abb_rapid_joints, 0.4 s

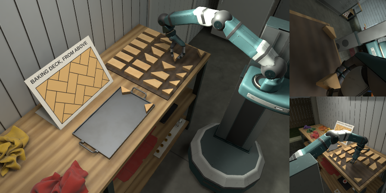R joints 96 60 57 101 148, 11 -528 59, 33 6 -94, -33 94 -6, 24, tips 15 25 124, 21 67 125, 4 61 125. Torso joints 639. Base. Camera 1194 -78 1114, -57 -32 -76, -52 86 3
MoveAbsJ [95.9,60.3,57.2,100.5,148.0], vmax, fine, tool0;
g_MoveTo 23.6;
Set_thumb [15.2,25.4,124.0];
Set_index [21.0,67.3,125.2];
Set_middle [4.3,60.7,124.9];
Set_torso [639.1];
Set_base [0.0,0.0,0.0];

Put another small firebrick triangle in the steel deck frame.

MoveAbsJ [95.9,58.9,57.0,102.2,147.9], vmax, fine, tool0;
g_MoveTo 7.8;
Set_thumb [16.2,38.4,121.0];
Set_index [20.6,58.9,123.2];
Set_middle [4.3,56.7,123.5];
Set_base [0.1,0.0,0.0];
